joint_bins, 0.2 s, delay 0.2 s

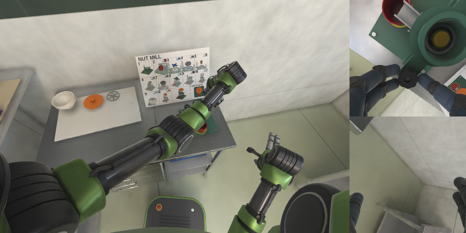R joints 29 -21 141 0 -109 0, 388 -392 107, 69 -38 -62, 55 -30 78, 126, tips 0 -75 146, 12 74 147, -12 74 147. L joints -39 52 51 -36 -98 -100, 631 -160 133, -4 -5 -100, 67 74 -7, 25, tips 0 23 145, 12 -19 146, -12 -19 146. Torso joints 685. Base. Camera 103 2 778, 54 4 -84, 7 -100 0

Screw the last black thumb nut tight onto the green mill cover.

128 128 128 128 128 128 255 128 128 128 128 128 128 128 128 128 127 106 171 126 157 53 12 128 128 128 128 129 127 128 128 128 128 128 128 128
